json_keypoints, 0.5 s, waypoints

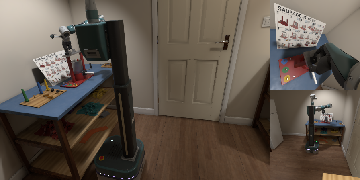R 532 -268 1058, -1 0 -100, 71 -71 -1, 24, tips 14 20 124, 15 74 125, 7 45 68, -10 41 60, -21 39 55. Base. Camera -514 967 1349, 29 -86 -43, -96 -29 -7
{"arm": {"points": [534.0, -267.8, 1177.8, 516.7, -252.5, 1058.0, 548.2, -283.9, 1057.7], "thumb": [14.4, 19.8, 124.1], "index": [14.9, 74.0, 125.2], "middle": [6.7, 44.6, 68.1], "ring": [-10.2, 41.3, 59.7], "little": [-21.2, 39.4, 54.7]}, "base": [0.0, 0.0, 0.000]}

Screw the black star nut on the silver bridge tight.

{"arm": {"points": [533.1, -268.2, 1177.9, 510.5, -273.2, 1058.0, 554.7, -264.3, 1057.8], "thumb": [14.2, 19.3, 124.2], "index": [15.0, 74.3, 125.2], "middle": [6.2, 44.0, 73.6], "ring": [-10.1, 40.8, 64.5], "little": [-21.6, 39.3, 57.7]}, "base": [-0.1, -0.1, 0.000]}
